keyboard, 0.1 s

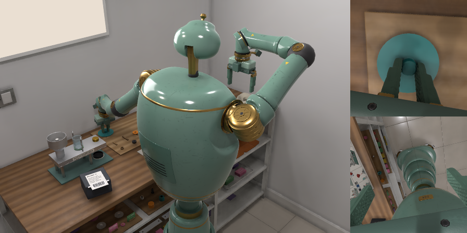R 269 636 1418, 0 100 0, 67 0 -74, 110. L -446 1079 1801, -10 98 16, 84 0 54, 21. Base. Camera 1113, -1 48 87, 100 3 0

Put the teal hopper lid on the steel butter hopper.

L> r1 s1 x7
